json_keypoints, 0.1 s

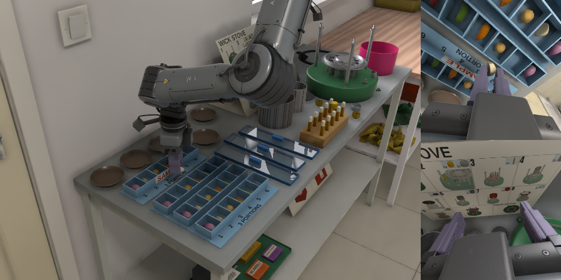R 349 -277 256, 48 -7 -87, 8 -99 12, 94. L 273 395 72, -1 0 -100, -47 88 0, 14. Base. Camera -356 1075 739, 51 -67 -53, -80 -60 0
{"right": {"points": [291.5, -268.7, 360.4, 344.7, -220.7, 248.5, 353.6, -333.5, 262.5]}, "left": {"points": [273.5, 395.4, 192.2, 264.7, 410.3, 72.2, 280.6, 380.6, 72.1]}, "base": [0.0, 0.0, 0.000]}

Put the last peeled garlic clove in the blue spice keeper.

{"right": {"points": [291.8, -268.7, 360.5, 345.0, -220.9, 248.5, 353.9, -333.7, 262.6]}, "left": {"points": [254.7, 418.7, 190.2, 251.0, 433.6, 70.1, 257.6, 402.4, 70.3]}, "base": [-0.1, -0.1, 0.000]}
